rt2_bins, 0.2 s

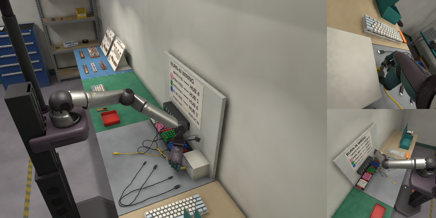R 569 -237 830, -2 1 -100, -60 -80 1, 0, tips 16 38 107, 20 52 109, 7 45 63, -10 43 56, -22 41 51. Base. Camera 150 -1076 1838, 31 78 -54, 92 -38 -2

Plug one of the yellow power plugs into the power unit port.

0 128 128 128 128 128 128 253 128 128 128 128 128 128 128 128 128 128 128 128 128 128 128 128 128 128
